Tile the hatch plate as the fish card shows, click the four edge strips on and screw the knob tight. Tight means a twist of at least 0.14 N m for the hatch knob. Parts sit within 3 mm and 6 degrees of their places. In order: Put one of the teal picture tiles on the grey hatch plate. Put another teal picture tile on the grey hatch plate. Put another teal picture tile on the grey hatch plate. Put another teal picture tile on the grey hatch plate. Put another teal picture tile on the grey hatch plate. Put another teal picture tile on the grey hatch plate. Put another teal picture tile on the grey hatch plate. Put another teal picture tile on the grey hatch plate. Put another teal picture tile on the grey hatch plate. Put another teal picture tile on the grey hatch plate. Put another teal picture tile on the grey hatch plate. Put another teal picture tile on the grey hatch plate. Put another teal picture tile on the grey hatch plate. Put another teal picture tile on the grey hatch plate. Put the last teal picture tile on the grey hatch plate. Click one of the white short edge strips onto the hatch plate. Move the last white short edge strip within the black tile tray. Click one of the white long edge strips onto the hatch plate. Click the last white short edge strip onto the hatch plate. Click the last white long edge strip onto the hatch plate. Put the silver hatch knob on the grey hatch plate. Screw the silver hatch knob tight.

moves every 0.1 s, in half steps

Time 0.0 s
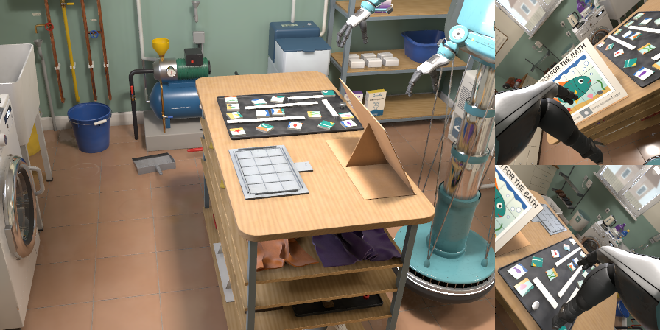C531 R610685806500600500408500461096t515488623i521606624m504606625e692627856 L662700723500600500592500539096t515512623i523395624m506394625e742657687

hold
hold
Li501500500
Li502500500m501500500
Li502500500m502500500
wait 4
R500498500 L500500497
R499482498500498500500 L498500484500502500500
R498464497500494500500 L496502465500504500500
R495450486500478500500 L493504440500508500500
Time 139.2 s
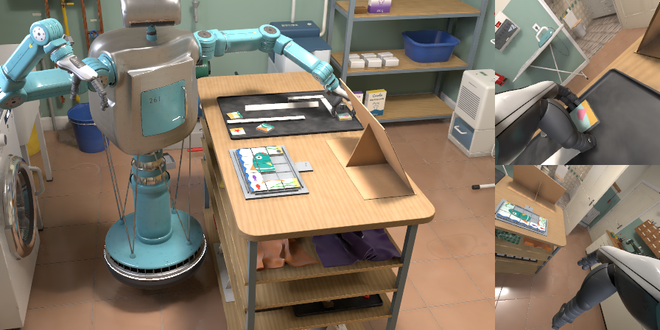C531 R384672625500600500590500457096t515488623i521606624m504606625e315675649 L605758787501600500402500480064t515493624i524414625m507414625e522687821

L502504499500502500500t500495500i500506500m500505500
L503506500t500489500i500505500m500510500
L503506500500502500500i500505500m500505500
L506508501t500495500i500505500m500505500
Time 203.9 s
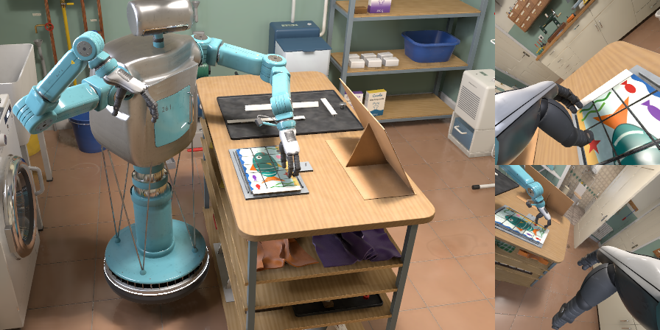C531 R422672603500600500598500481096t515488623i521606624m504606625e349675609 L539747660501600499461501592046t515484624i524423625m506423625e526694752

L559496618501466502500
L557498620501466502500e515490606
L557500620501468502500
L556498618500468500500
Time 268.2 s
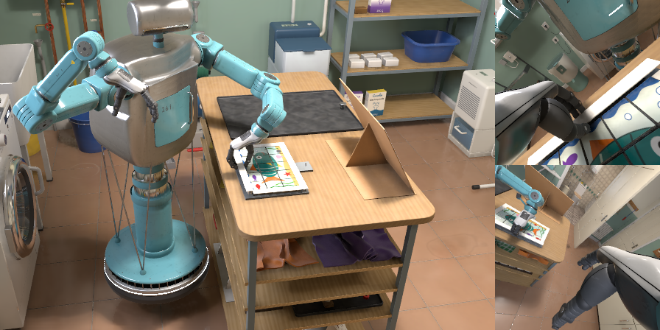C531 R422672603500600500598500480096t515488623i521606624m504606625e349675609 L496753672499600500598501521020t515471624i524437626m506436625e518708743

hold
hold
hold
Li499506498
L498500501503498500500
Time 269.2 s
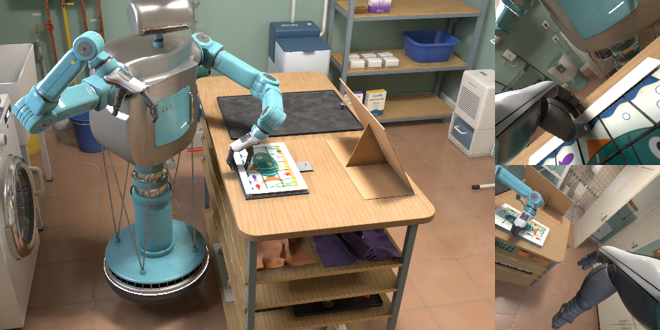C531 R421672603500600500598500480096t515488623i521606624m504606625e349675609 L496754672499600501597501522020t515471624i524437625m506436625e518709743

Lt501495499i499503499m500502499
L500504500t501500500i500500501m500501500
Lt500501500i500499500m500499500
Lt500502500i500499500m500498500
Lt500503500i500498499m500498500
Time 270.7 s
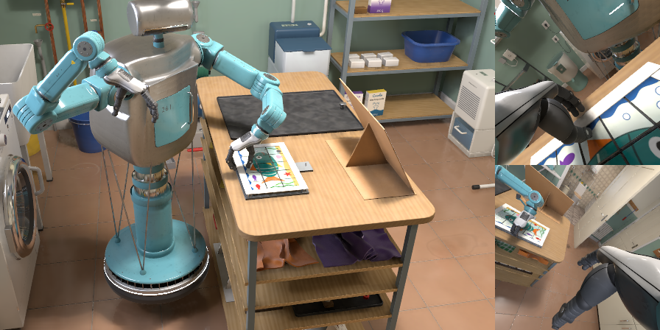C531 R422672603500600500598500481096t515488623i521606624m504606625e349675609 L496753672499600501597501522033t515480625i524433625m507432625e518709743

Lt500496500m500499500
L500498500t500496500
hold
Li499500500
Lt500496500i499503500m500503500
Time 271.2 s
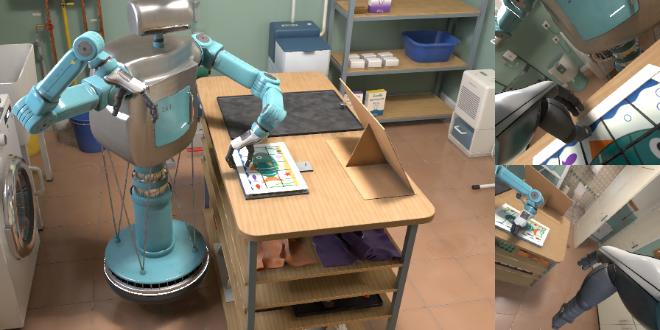C531 R422672603500600500598500480096t515488623i521606624m504606625e349675609 L496752672499600501597501522031t515476625i524431625m507431625e518708743

L500500500499500498500t500491500i500509500m500508500
L500498500498500497500t500490500i500510500m500509500
Lt500495498i500502499m500502499
L498502501t500498500i500502500m500502500
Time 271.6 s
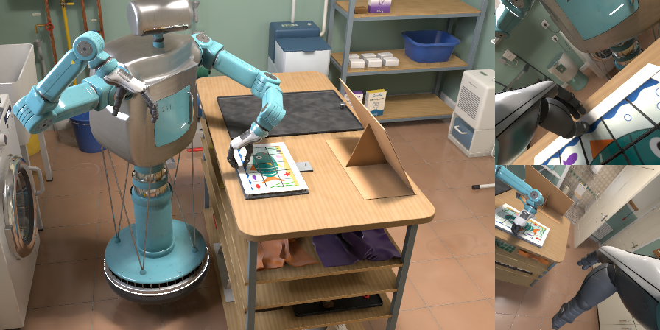C531 R422672603500600500598500480096t515488623i521606624m504606625e349675609 L496752672500600500597500522013t515467624i524439625m507439625e519708744

Lt500498500i500502500m500502500
L500504500t500497500
Lt500499500
L500502500t500499500
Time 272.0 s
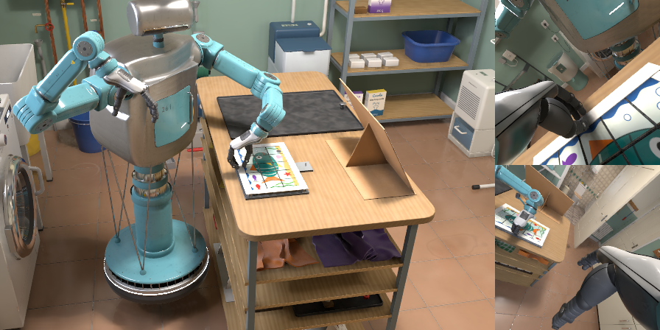C531 R422672603500600500598500480096t515488623i521606624m504606625e349675609 L496752672500600500597500522009t515465624i524441625m507440625e519708744

L500504500t500496499i500502499m500502499
L500506500t499500500i500501500m499500500
L500508500t500497499i500502500m500502500
L500508500t501494498i499503499m500503499
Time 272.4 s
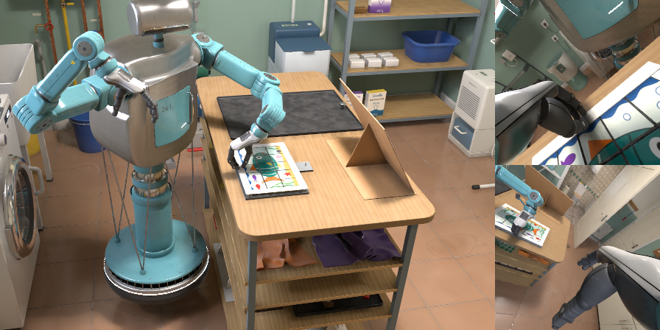C531 R422672603500600500598500480096t515488623i521606624m504606625e349675609 L496753672500600500597500522007t515464624i524443625m506441625e518709744

Lt501491497i499504498m500504498
Lt501496499i499502500m500501500
hold
hold
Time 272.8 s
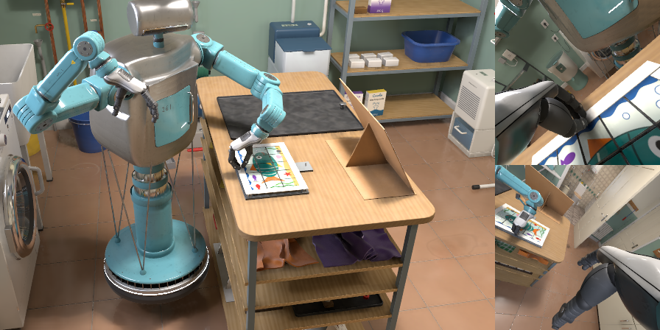C531 R422672603500600500598500481096t515488623i521606624m504606625e349675609 L496753672500600500597500522001t515461623i523446624m506444624e518709744

hold
L498512501
L498518501
L498524501
L500528500
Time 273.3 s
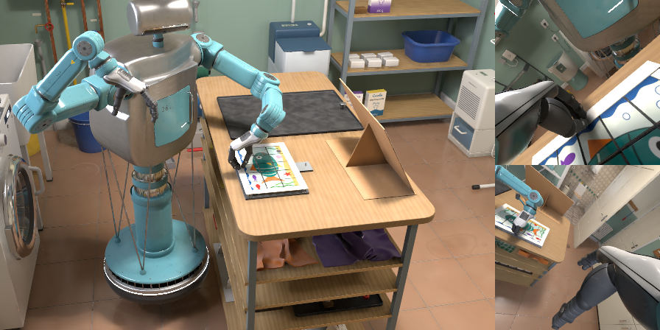C531 R421672603500600500598500480096t515488623i521606624m504606625e349675609 L496753672500600499597500522001t515462623i522447624m506444624e518709744

L500530500
L498530501
L498532501
hold
L500534500
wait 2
L500526500i501497500m500499500
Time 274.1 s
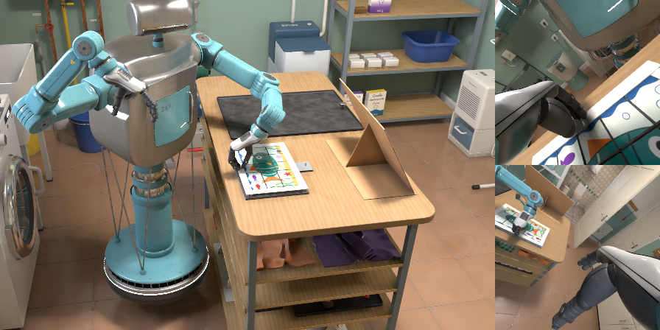C531 R421672604500600500598500480096t515488623i521606624m504606625e349675609 L496754672500600499597500522001t515462623i523447624m506444624e518709744

L498518501t500503501i501492502m500494501
L498506501t500515502i502483502m500484502
L497496500t500523502i502478502m500479502
L497484500t500520500m500480501
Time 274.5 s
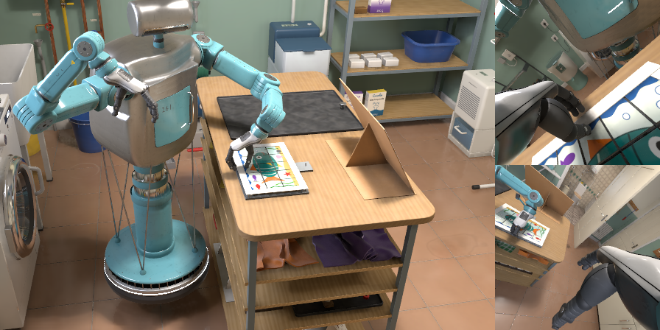C531 R422672603500600500598500480096t515488623i521606624m504606625e349675609 L496753672500600500597500522035t515478625i524429626m506427626e518709744

L501476502498498501500i500486500e508482504
L514476509500484500500i499494500
L529482518500468500500m500499500
L544486529500452500500
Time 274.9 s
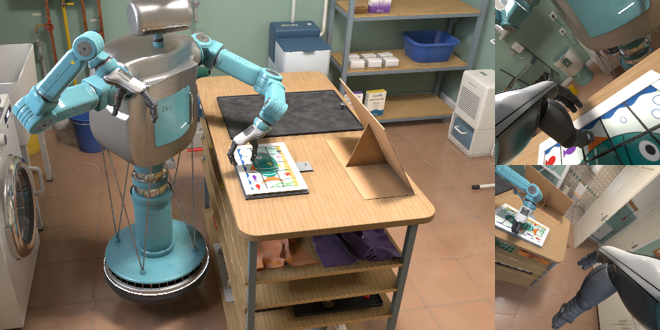C531 R421672603500600500598500480096t515488623i521606624m504606625e349675609 L500749675500600500593500537050t515486624i524421626m506420625e521707749

L557492540500440500500
L569494545500434500500
L578496551500432500500
L586496555500430500500
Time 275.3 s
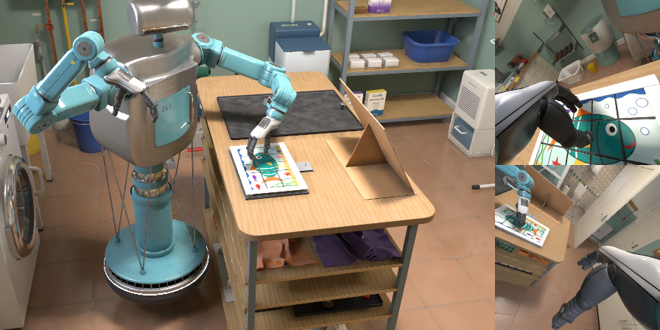C531 R422672603500600500598500481096t515488623i521606624m504606625e349675609 L515747684501600500565499576050t515486624i524421626m506420625e526707768

L591498561498430501500
L596498568498430501500e499482598
L601498574500430500500
L602498579500432500500
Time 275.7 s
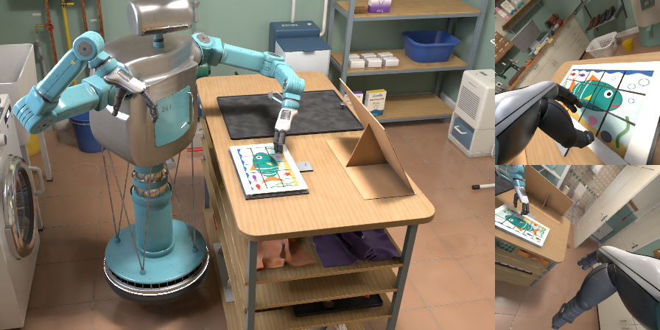C531 R422672603500600500598500481096t515488623i521606624m504606625e349675609 L535746699500600500520500598050t515486624i524421626m506420625e525704789

L600500583500436500500
L597500585500438500500
L596500588500440500500
L594500592500442500500
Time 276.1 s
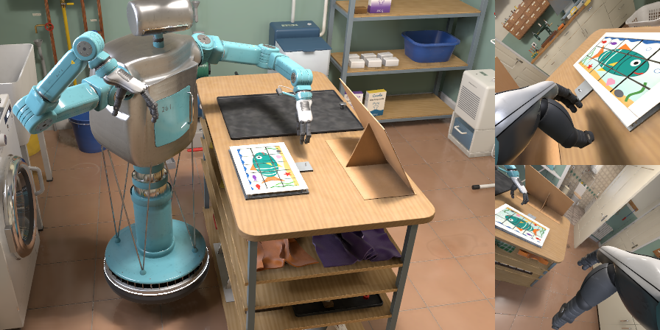C531 R421672603500600500598500480096t515488623i521606624m504606625e349675609 L556746717500600499475501597050t515486624i524421626m506420625e521701804

L589500595502442499500
L585502599502444499500e479476548
L583502600502446499500e480476543
L580500603500446500500
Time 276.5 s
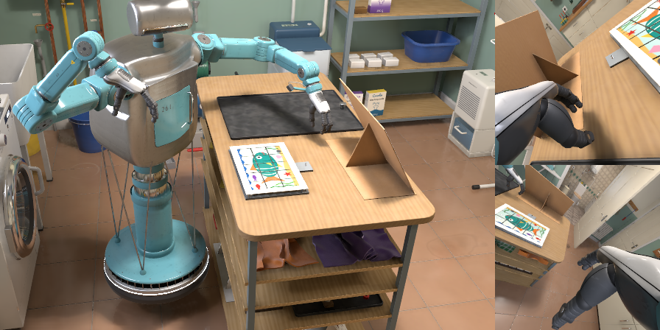C531 R421672603500600500598500480096t515488623i521606624m504606625e349675609 L574747738500600500439500579050t515486624i524421626m506420625e517696814

L575500606500446500500
L572502609502448499500
L569504611502448499500
L565502613500448500500
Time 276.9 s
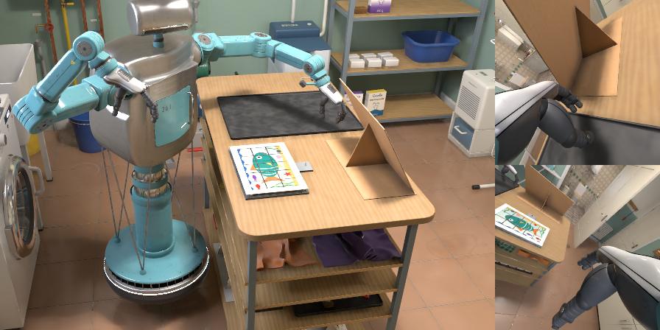C531 R422672603500600500598500480096t515488623i521606624m504606625e349675609 L588747760500600500414500551050t515486624i524421626m506420625e514694820

L559502616500448500500
L556502618502450499500
L552504619502450499500
L549504621502448499500
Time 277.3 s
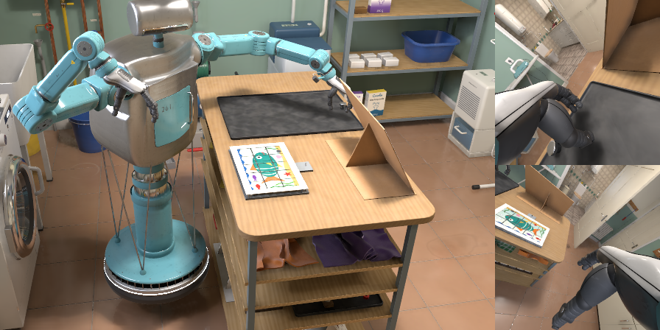C531 R422672603500600500598500480096t515488623i521606624m504606625e349675609 L600747785499600499401500516050t515486624i524421626m506420625e512693822

L545504619502450499500
L535506604502456499500
L525508584502464499500
L517508560502476499500e505498494
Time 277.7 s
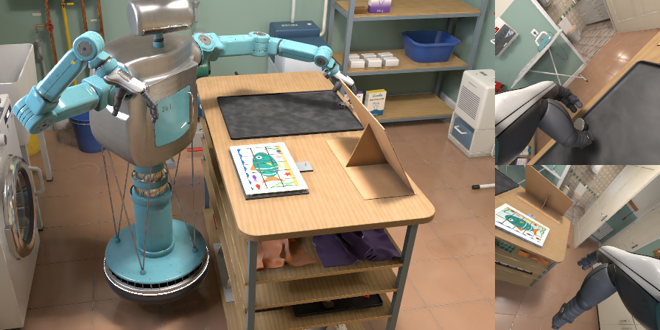C531 R422672603500600500598500480096t515488623i521606624m504606625e349675609 L607749806500600500401500486050t515486624i524421626m506420625e512693821

L510506537500484500500
L506502518
hold
L502500499502500499500
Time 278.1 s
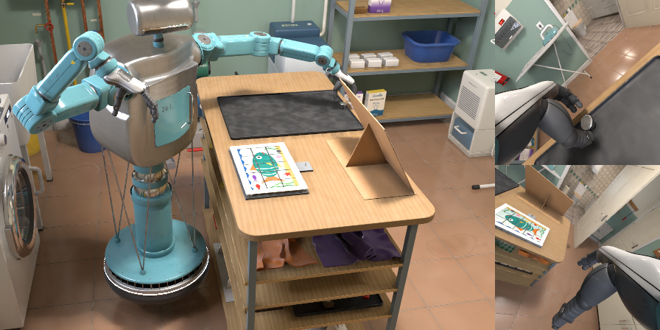C531 R422672603500600500598500480096t515488623i521606624m504606625e349675609 L608749809500600499402500481050t515486624i524421626m506420625e513693821

hold
hold
L498514501t500494500i500506499m500505500
L498526501t500488500i500512499m500511500
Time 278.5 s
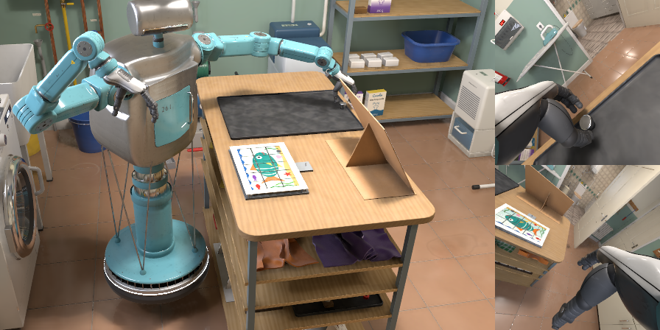C531 R421672603500600500598500480096t515488623i521606624m504606625e349675609 L608751809500600500402500481044t515483624i524424625m506423625e513693821

L498528501t500488500i500512500m500512500
L500522500t500490500i500511500m500512500
L500512500t500491500i500504500m500505500
Lt500503500i500501500
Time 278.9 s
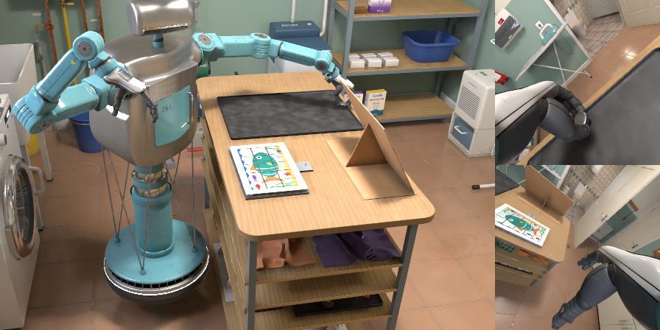C531 R421672603500600500598500480096t515488623i521606624m504606625e349675609 L608754809500600500402500481024t515473625i524434625m506434626e513695820

L500498500t500499499i500501499m500501499
L500494500t501494498i499504499m500503498
L500484500t501490498i499505499m500504499
L498476497m500504499
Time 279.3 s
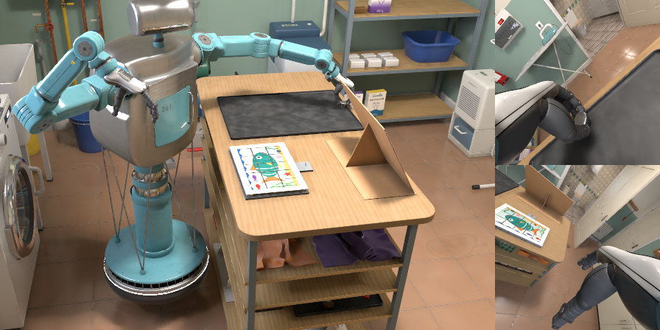C531 R422672603500600500598500480096t515488623i521606624m504606625e349675609 L608752809500600500402500481023t515473624i524435625m506435625e513694820

L493476480t501491498i499505499m500505499
L486480461t501491498i499506499
L476486438
L469490423
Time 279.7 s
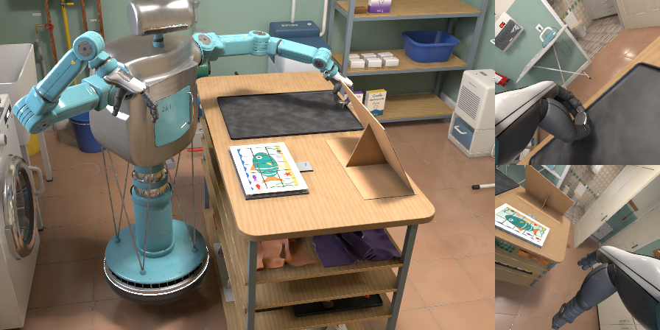C531 R422672603500600500598500480096t515488623i521606624m504606625e349675609 L604749800500600500402500481023t515473624i524436626m506435625e512693822

L465492414
L463494410
L463496410
L463496410
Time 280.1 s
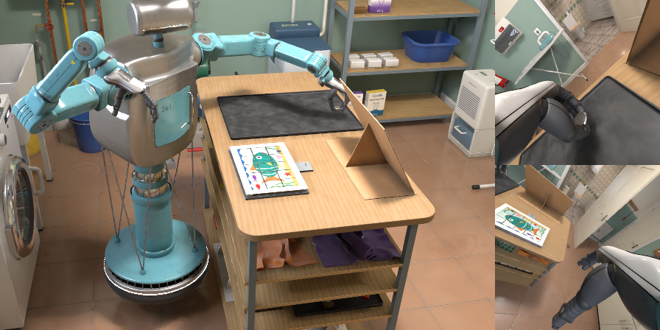C531 R422672603500600500598500480096t515488623i521606624m504606625e349675609 L596747781501600500402501481023t515473624i523436626m506435625e513693821

L463496410e518504477
L463498410
L463498408
L461498409
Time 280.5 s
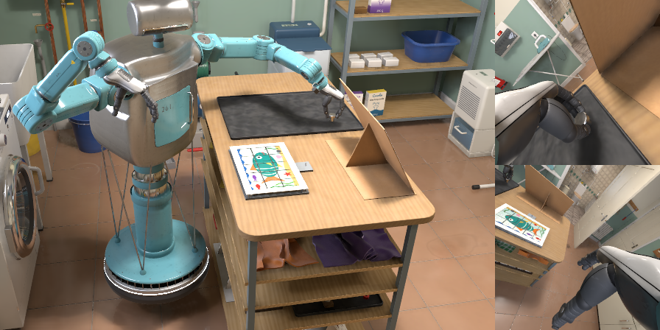C531 R422672603500600500598500480096t515488623i521606624m504606625e349675609 L588747762501600500402501481023t515473624i523436626m506435625e516695816

L463498410
L463498410
L463500410
L463500410e524514442
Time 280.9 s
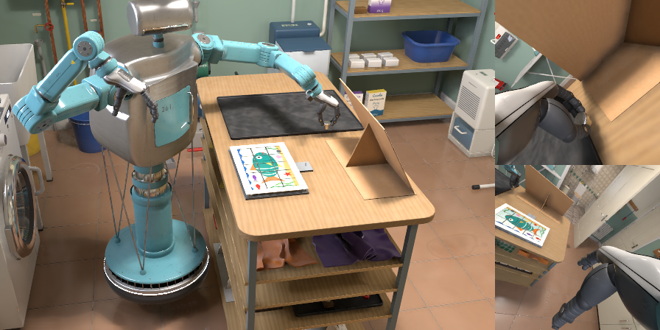C531 R422672603500600500598500480096t515488623i521606624m504606625e349675609 L580747744500600500402500481023t515473624i523436626m506435625e521699806

L463500410e523512438
L464498409e521512432
L463500410e517514427
L463500410e513514425
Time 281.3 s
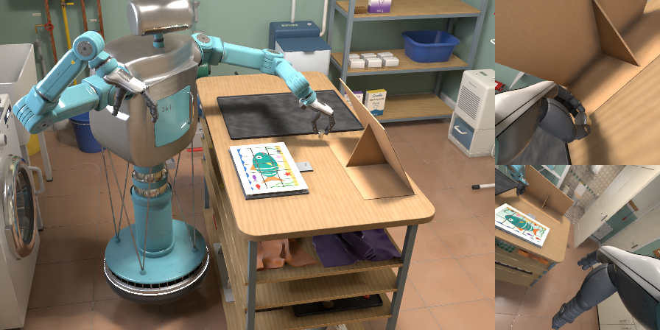C531 R422672603500600500598500480096t515488623i521606624m504606625e349675609 L573746725500600500402500481023t515473624i523436626m506435625e525702792

L463502410500498500500e511512422
L461502409
L463502410
L463500410
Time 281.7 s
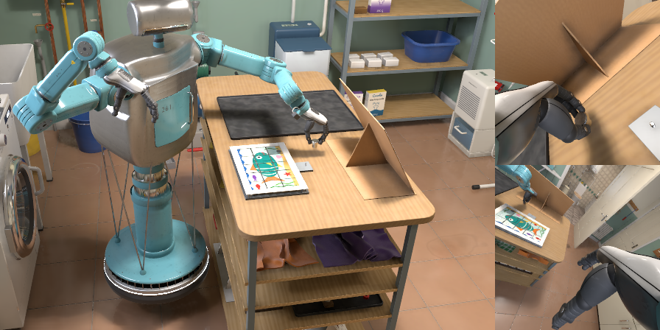C531 R422672603500600500598500480096t515488623i521606624m504606625e349675609 L565747706500600500402500480023t515473624i523436626m506435625e527705775

L463502410
L464504412
L468506424e487498427
L474504439
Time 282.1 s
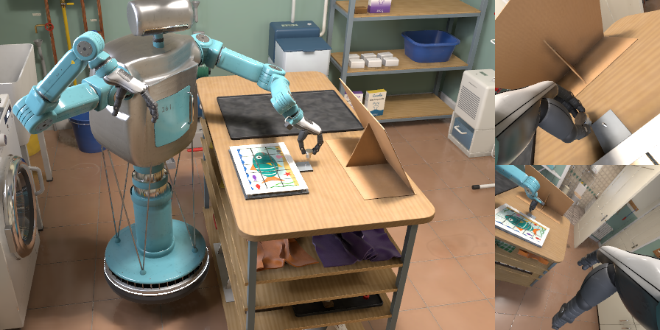C531 R422672603500600500598500480096t515488623i521606624m504606625e349675609 L558748689500600500402500480023t515473624i523436626m506435625e524706758

L482504456
L488506471t500490498
L495504486
hold
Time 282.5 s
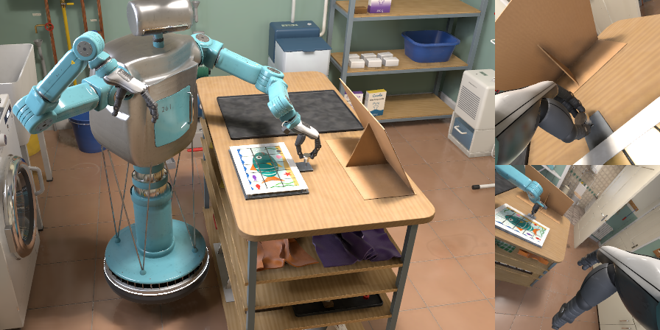C531 R422672603500600500598500480096t515488623i521606624m504606625e349675609 L556748684500600500402500480022t515473624i523436626m506435625e523706752

hold
L500506500
L500512500
L500514500
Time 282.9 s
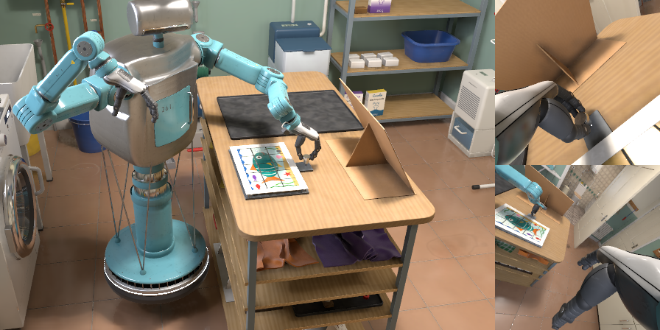C531 R422672603500600500598500480096t515488623i521606624m504606625e349675609 L556750684500600500402500480022t515473624i523436626m506435625e522706752

L500512500
L498510501
L498508501
hold
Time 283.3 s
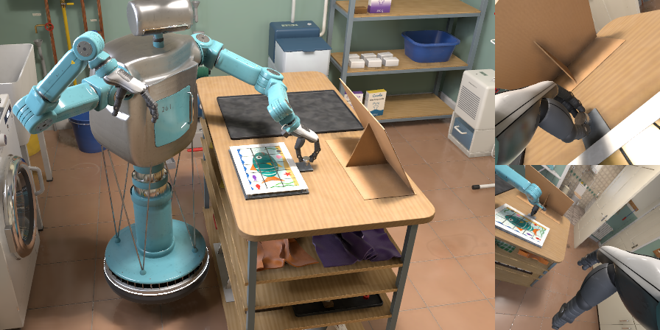C531 R422672603500600500598500480096t515488623i521606624m504606625e349675609 L556752684500600500402500480022t515473624i524436626m506435625e522707752

L500502500
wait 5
L499498498
hold
hold
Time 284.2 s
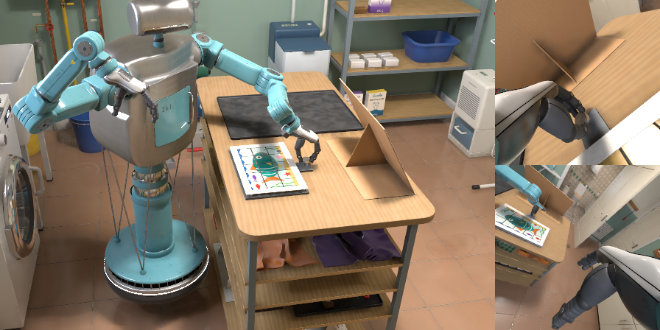C531 R422672603500600500598500480096t515488623i521606624m504606625e349675609 L556752684500600500402500480022t515473624i524436626m506435625e522708752

L499498498498528501500t501489497i500506498m500506498
L499500498498558501500t501488497
L500502500500582500500e521490574
L499502498500596500500i499506498
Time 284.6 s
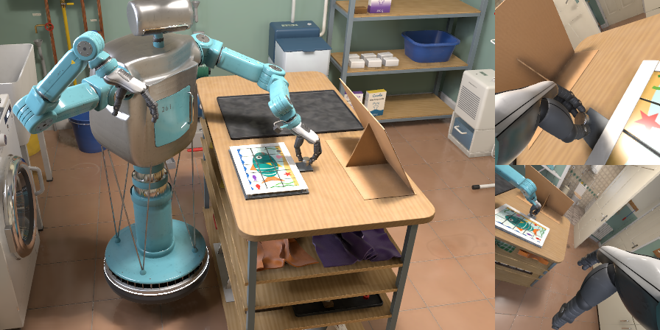C531 R422672603500600500598500481096t515488623i521606624m504606625e349675609 L556752684500600500403500524022t515473624i524436625m506435625e525707761

L499500498498604501500t502488497
L500500500498604501500
L500500500498600501500
L499500498500596500500e506476525
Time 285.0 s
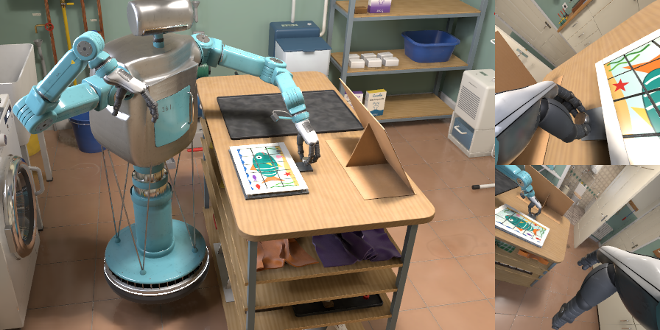C531 R422672603500600500598500480096t515488623i521606624m504606625e349675609 L555752684499600500444500583022t515473624i524437625m506435625e527705775

L499500498500592500500
L500500500498588501500
L500500497498590501500
L499500498499594498500
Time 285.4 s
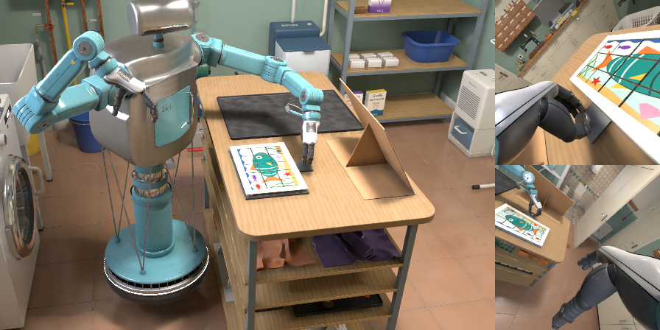C531 R421672603500600500598500480096t515488623i521606624m504606625e349675609 L556752684499600500505500600022t517473624i524437625m506436625e527702772

L499500498499594498500
L499500498500584500500
L499500498500570500500
L499500498500542500500t498487496
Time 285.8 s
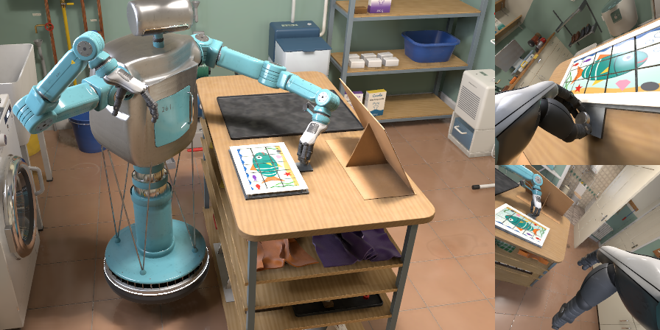C531 R422672603500600500598500480096t515488623i521606624m504606625e349675609 L555752684500600499553501585022t518473624i524436625m506436625e525701755

hold
hold
hold
Lt497488497i499505499m500504498
L499500498502504499500t499494499i499502500m500502500
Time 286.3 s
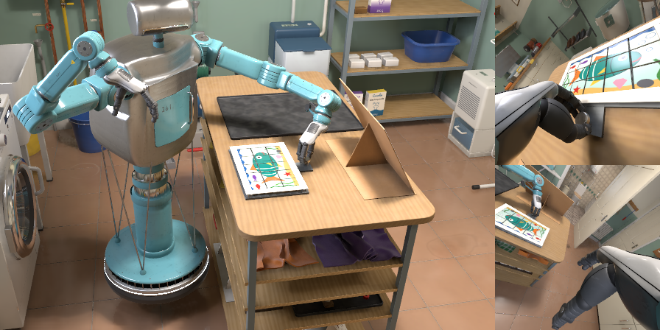C531 R422672603500600500598500480096t515488623i521606624m504606625e349675609 L555752684499600499559501581022t517473624i524436625m506437625e524700752

Lt501500500i500499500m500499500
L499500498502498499500t500501500
L500502500502488499500t500501500i500498500m500498500
L500502500501466502500t499501500i500498500m500497500
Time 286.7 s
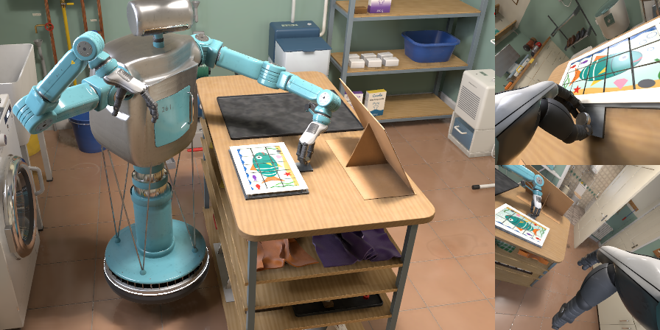C531 R422672603500600500598500480096t515488623i521606624m504606625e349675609 L555752684500600499557500582026t518476624i524435625m507435625e525701753

L500500500501446502500t499502500i500496500m500496500e514510575
L500500500500428500500t499504500i500495500m500494500
L500500503500414500500t498503500i500495500
L498500501500410500500t499501500
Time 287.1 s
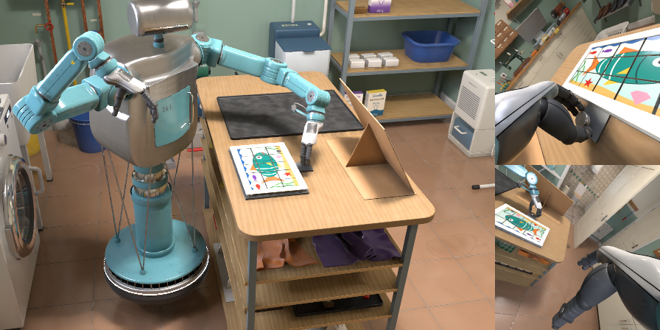C531 R422672603500600500598500480096t515488623i521606624m504606625e349675609 L556753684500600501512499599035t516480625i524430625m507429625e527702769

L498500501498410501500t499499500
L499500498498412501500
L500500500498410501500
L500500500500406500500
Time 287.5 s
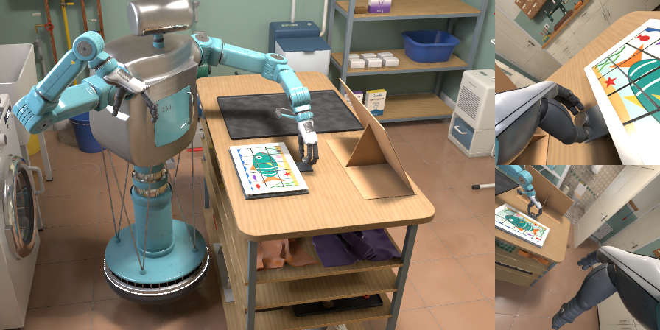C531 R422672603500600500598500480096t515488623i521606624m504606625e349675609 L555753684499600500450499587035t516479625i524428625m507428625e528701776

L502500499500400500500
L502498499499394498500
L502498499499390498500
L500500500500390500500
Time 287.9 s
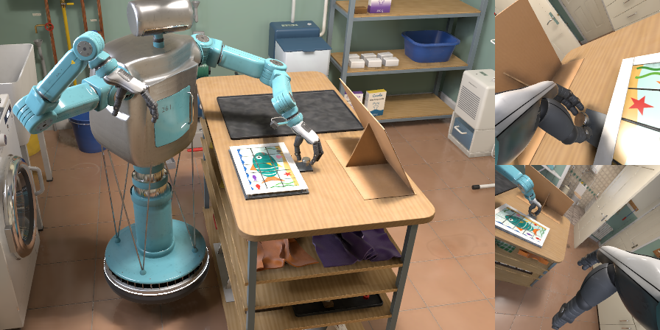C531 R422672603500600500598500480096t515488623i521606624m504606625e349675609 L556752684500600499405500531035t515479625i524428625m507428625e526704765

L500502500503390500500
L500502500503392500500e469502396
L498502501503404500500
L497500502503420500500
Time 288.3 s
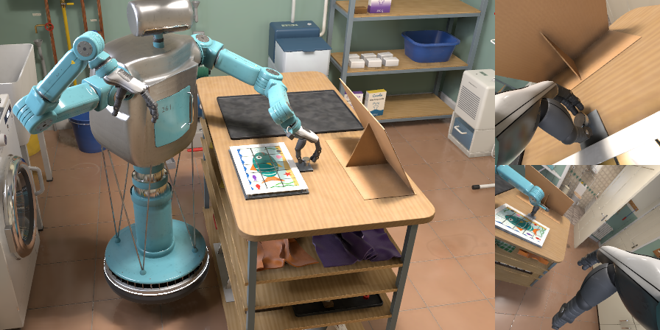C531 R422672603500600500598500480096t515488623i521606624m504606625e349675609 L556752684500600499409500458035t515479625i524428625m507428625e520706746

L497500502503452500500
hold
L500500500500498500500
hold
